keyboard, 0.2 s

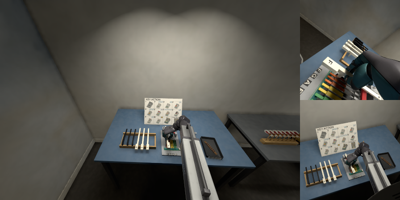R 152 768 541, -2 100 -5, -100 -2 5, 8, tips 15 36 122, 23 59 122, 7 60 122, -8 29 71, -16 29 62. Base. Camera 872, 0 56 83, 100 0 0

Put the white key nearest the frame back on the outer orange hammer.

> f3 i1 x8
